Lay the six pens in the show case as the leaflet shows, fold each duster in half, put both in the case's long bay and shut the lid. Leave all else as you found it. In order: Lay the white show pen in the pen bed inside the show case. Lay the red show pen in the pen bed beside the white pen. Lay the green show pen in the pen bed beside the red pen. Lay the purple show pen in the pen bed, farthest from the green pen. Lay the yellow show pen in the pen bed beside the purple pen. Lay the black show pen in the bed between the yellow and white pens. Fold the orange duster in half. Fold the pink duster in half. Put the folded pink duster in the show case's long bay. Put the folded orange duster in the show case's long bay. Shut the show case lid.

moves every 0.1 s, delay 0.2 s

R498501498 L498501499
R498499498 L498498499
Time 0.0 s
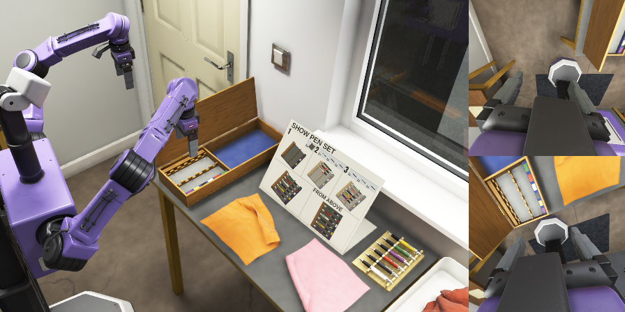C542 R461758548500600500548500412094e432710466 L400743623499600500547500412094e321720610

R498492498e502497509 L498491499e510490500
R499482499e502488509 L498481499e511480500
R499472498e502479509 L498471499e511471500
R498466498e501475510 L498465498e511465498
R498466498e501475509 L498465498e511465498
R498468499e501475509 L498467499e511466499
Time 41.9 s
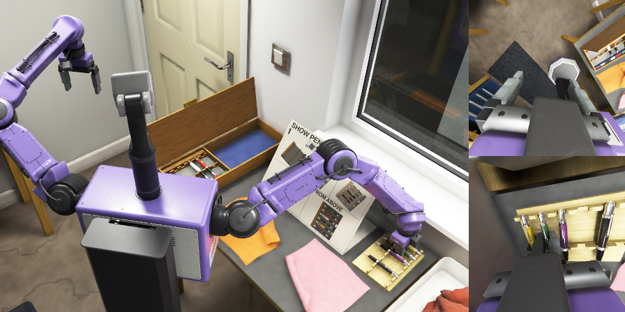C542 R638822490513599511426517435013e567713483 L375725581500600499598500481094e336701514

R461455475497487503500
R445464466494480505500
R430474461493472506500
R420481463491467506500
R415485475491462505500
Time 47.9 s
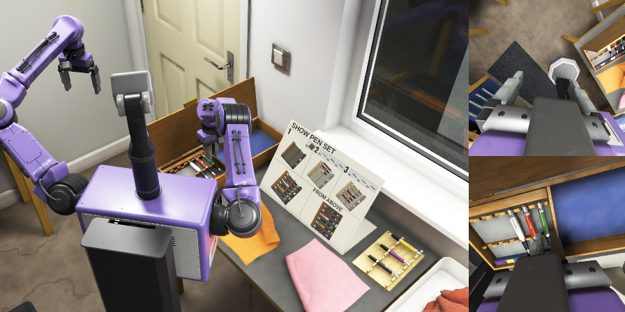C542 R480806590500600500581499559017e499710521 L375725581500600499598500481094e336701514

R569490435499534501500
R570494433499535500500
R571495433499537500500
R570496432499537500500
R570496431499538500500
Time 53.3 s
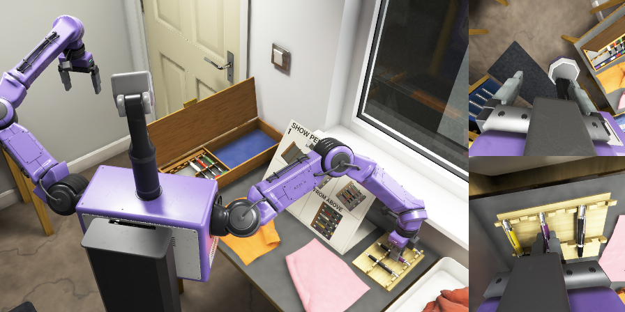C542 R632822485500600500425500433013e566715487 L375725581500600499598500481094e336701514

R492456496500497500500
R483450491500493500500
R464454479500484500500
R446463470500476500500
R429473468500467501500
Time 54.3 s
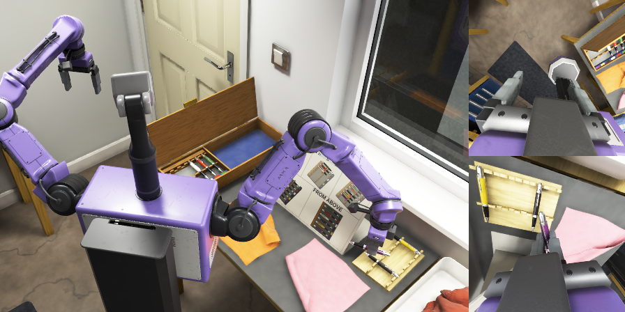C542 R604801475501600500464501407013e547688481 L375725581500600499598500481094e337701514

R429495552500453501500e450482506
R430496559500453501500
R429497562500454501500
R427498562500454501500
R424499560500455501500
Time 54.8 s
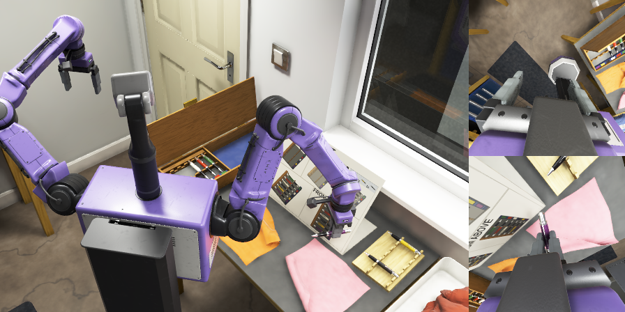C542 R577798491501600500522500402013e527678482 L375725581500600499598500481094e337701514

R422499558500456501500
R420500555500458501500
R419500553501459501500
R417501551501460501500
R416502550501460501500
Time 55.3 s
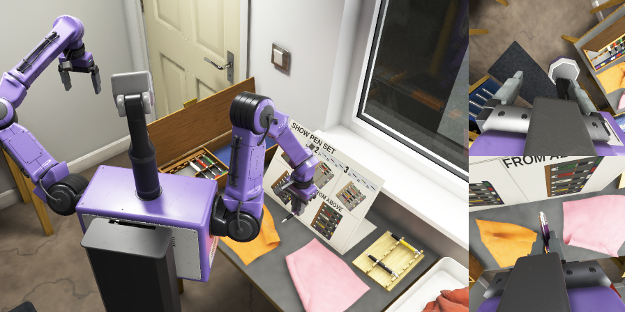C542 R550798514501600499571499429013e511675483 L375725581500600499598500481094e337701514

R415502549500461501500
R414503548500461501500
R413503547500462501500e482508514
R412504545500463502500e492509518
R412504544500464502500e500511523
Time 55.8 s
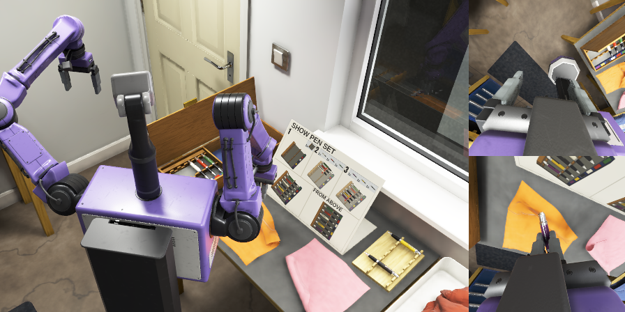C542 R520798533502600499596498472013e499676485 L375725581500600499598500481094e337701514

R411505543500465502500e503515528
R410505542500466502500e502519533
R409506541501467501500e500524537
R409506540501468501500e494529539
R409508538501469501500e493535542
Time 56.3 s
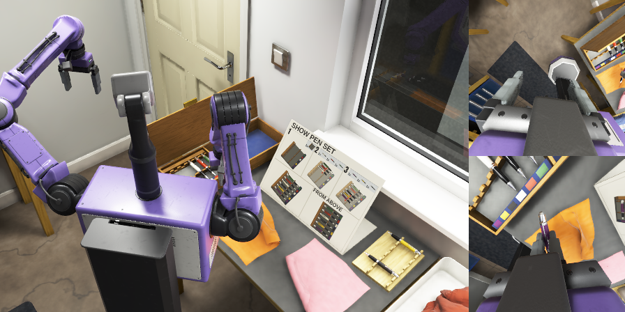C542 R488800549501600499598499518013e497681494 L375725581500600499598500481094e336701514

R411510537501470502500e494543545
R415513534501472502500e497550547
R430517528501477502500e498550542
R448520521501483502500e497545534
R468516513e497531522
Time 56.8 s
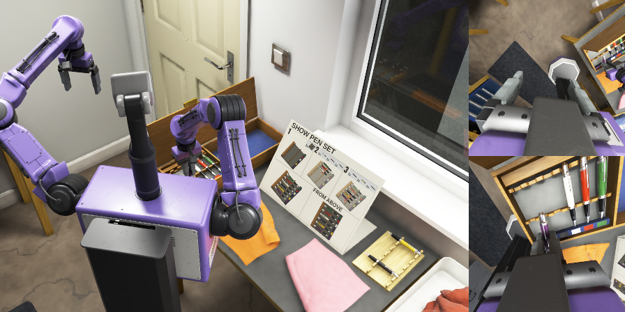C542 R456804563501600499584499554013e495694509 L375725581500600499598500481094e336701514

R483510507
hold
hold
hold
hold
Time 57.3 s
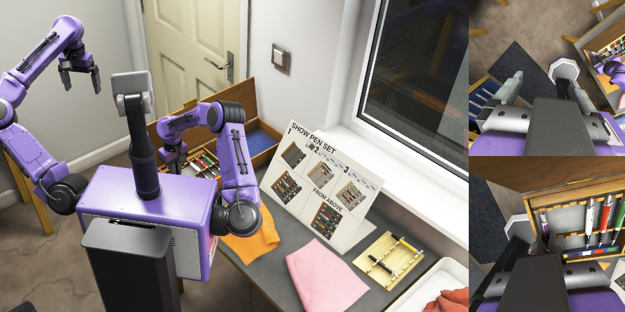C542 R446809568500600500577500564013e494706518 L375725581500600499598500481094e336701514

R500507500e503506504
R500514499e505513508
R500520499e504515509
R500521499e501515508
R500517500
R500513500500500500510
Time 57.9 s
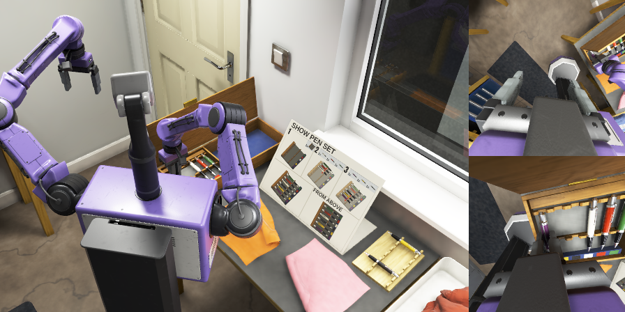C542 R446812568500600500577500564013e495708520 L375725581500600499598500481094e336701514

R500507500500500500504
hold
hold
hold
R500500500
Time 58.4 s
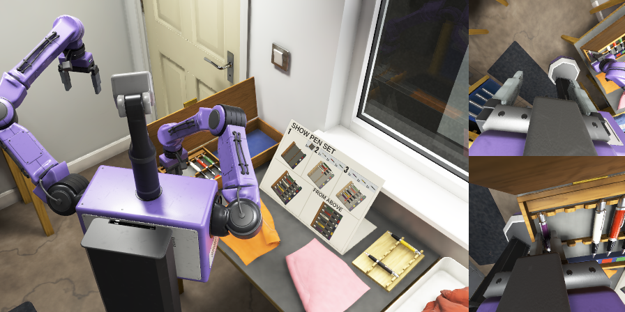C542 R446817568500600500577500564017e495711521 L375725581500600499598500481094e337701514

hold
hold
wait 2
R500487500
R502473499500501500500
R514460495500505500500
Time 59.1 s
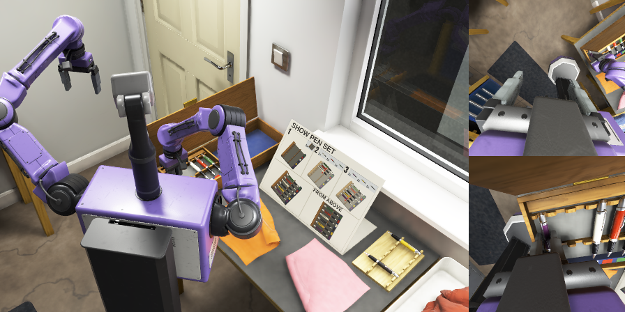C542 R446817568500600500577500564017e495711521 L375725581500600499598500481094e337701514

R529456488500509500500
R549463480500516500500
R565473473500522500503e543456470
R577484468499526500500
R583490465499529500500
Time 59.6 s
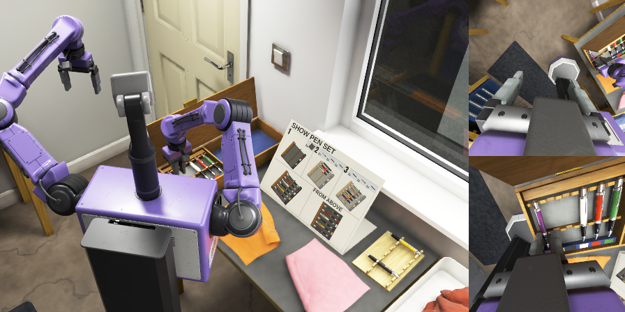C542 R452805565500600500581500558017e500701516 L375725581500600499598500481094e337701514

R585493463499530500500
R585495461499531500500
R584495460499532500500e539475456
R584496458499533500500e537478455
R583497458499534499500e534481453
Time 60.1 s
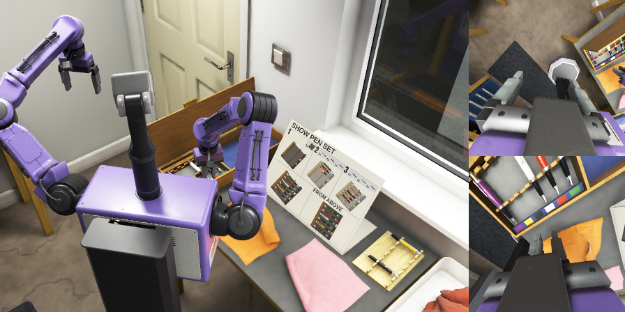C542 R481800553500600501597500526020e517687502 L375725581500600499598500481094e336701514

R583498456499534499500
R582498455499535499500
R580498455499535500500
R573498458500533500500
R564500461499530500500e502490467
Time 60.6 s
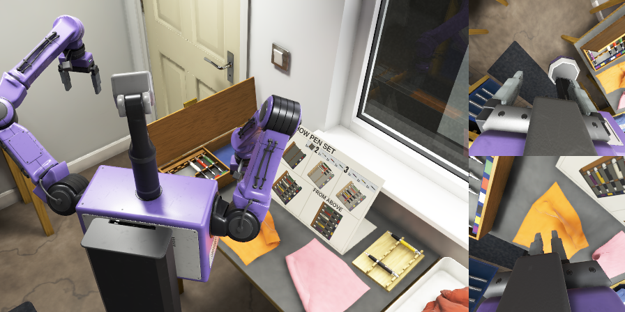C542 R512798537500600500599500484020e529680484 L375725581500600499598500481094e337701514

R559500463499528499500e474486485
R563500462499530499500e460486497
R570498459500533498500e462488502
R575498454500537498500e478494502
R577498449500539498500e492499503
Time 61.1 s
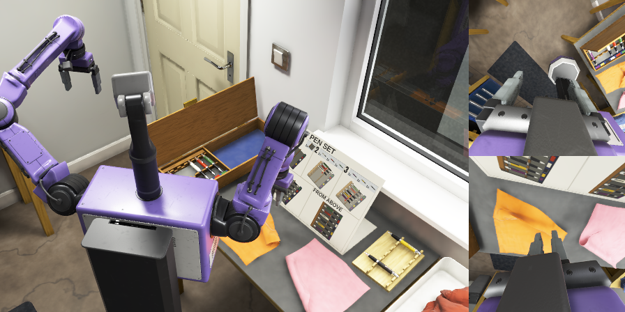C542 R536798522499600500585501447020e529676473 L375725581500600499598500481094e336701514

R577500445500541499500e499502509
R576501442499542499500e503506518
R572502440499543499500e508510526
R570502438499543499500e516513527
R568503439500544499500e527515518
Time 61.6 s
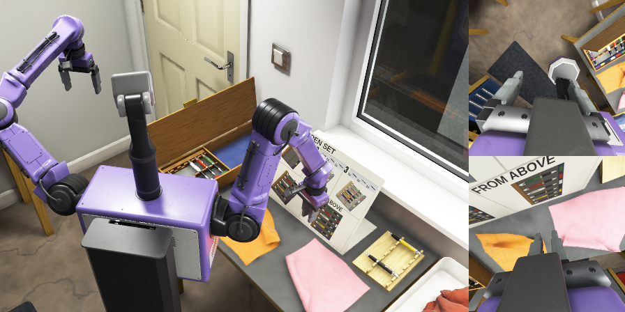C542 R564798503499600501549501413020e524675474 L375725581500600499598500481094e336701514

R569504441501544499500
R570507450503545499500
R573509461506544498500
R578512480510543496500
R582515498514541494500
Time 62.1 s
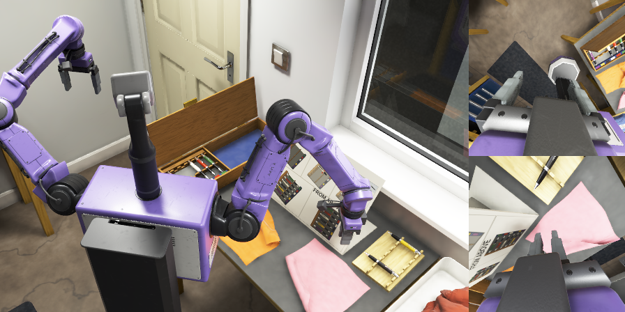C542 R588799482499600502495502400020e535680479 L375725581500600499598500481094e336701514

R584518517517538491500
R584520532519534488500
R581521540519530486500
R576523543517527486500
R562524537513521488500
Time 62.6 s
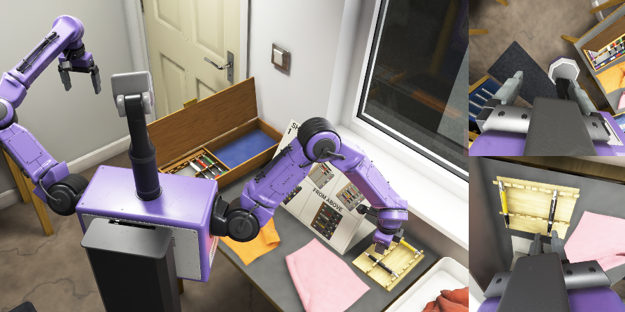C542 R618805480511598517447520418020e553690473 L375725581500600499598500481094e336701514

R546524528509515491500
R528519517
R514511509503504496500
hold
hold
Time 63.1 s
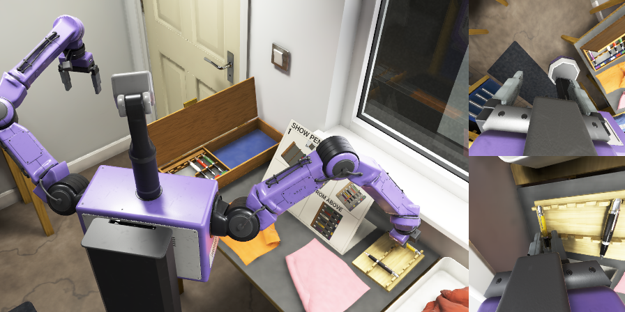C542 R640813493530592527432540438020e565703472 L375725581500600499598500481094e336701514

hold
hold
R503508502502500499500
R505516504503500497500
R507521506504500497500
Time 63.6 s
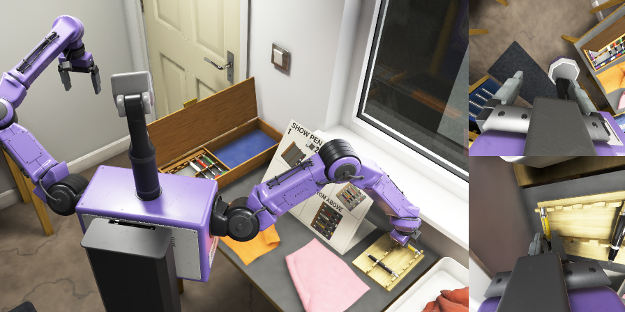C542 R641814494532591528432542440020e566704471 L375725581500600499598500481094e336701514

R507520506
R506516505
R505511503
R502507502
hold
